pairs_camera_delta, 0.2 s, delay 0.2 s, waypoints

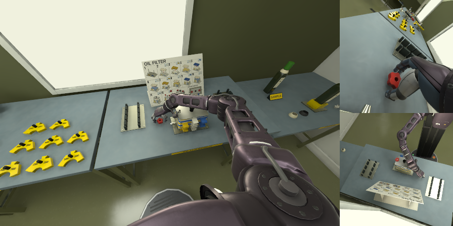R -61 50 717, 0 64 76, -100 0 0, 50, tips 12 8 104, 20 70 105, 5 70 105, -8 34 55, -18 33 50. Base. Head -20 50. Camera 601, 0 -64 -77

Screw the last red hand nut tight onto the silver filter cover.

position x=+0 y=+0 z=+0 rotation rx=+0.2 ry=+0.4 rz=+0.5 grip=-11 thumb thumb_x=+0 thumb_y=+6 thumb_z=+0 index index_x=+0 index_y=-5 index_z=+0 middle middle_x=+0 middle_y=-5 middle_z=+0 ring ring_x=+0 ring_y=+0 ring_z=+0 little little_x=+1 little_y=+0 little_z=-2 | base forward=+0 left=+0 turn_left=+0.0 | head pan=+0.6 tilt=+0.0
